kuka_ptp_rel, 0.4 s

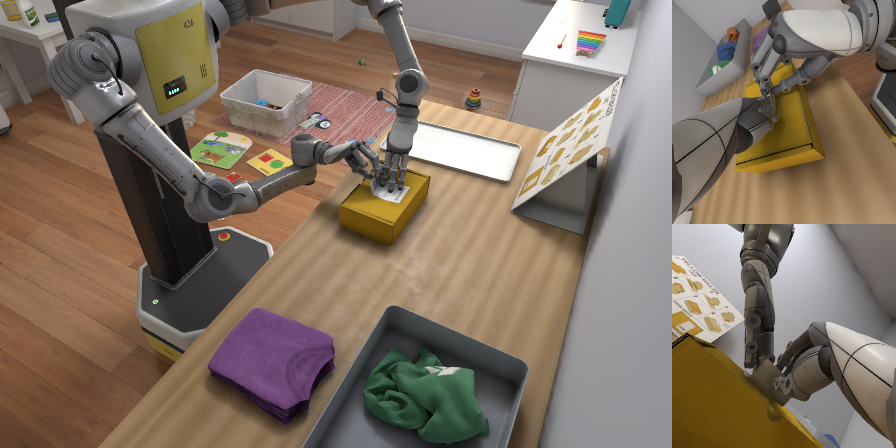R joints 39 -1 -77 71 -64 -86 91, 610 144 872, 88 -17 -45, 47 10 88, 4, tips 16 37 134, 25 58 134, 6 57 135, -11 46 60. L joints 83 62 -118 85 -31 31 100, 617 251 831, -3 11 -99, -25 96 11, 40, tips 30 -105 101, 30 -154 106, 5 -167 108, -19 -156 106. Torso joints 703. Base. Camera 1016 -789 1633, -36 64 -68, 87 49 0

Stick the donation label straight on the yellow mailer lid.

R: PTP_REL {A1 0.85, A2 0.19, A3 1.00, A4 0.70, A5 0.63, A6 0.55, A7 -1.05}
R: GRIP(35.9)
R: SET_thumb({thumb_x -2.7, thumb_y -17.1, thumb_z -0.3})
R: SET_index({index_x -0.1, index_y 11.3, index_z 0.5})
R: SET_middle({middle_x 1.0, middle_y 14.0, middle_z -0.1})
R: SET_ring({ring_x 0.0, ring_y -1.2, ring_z 8.5})
L: GRIP(23.9)
L: SET_index({index_x -0.4, index_y 1.1, index_z 1.5})
L: SET_middle({middle_x -0.5, middle_y 2.1, middle_z 2.6})
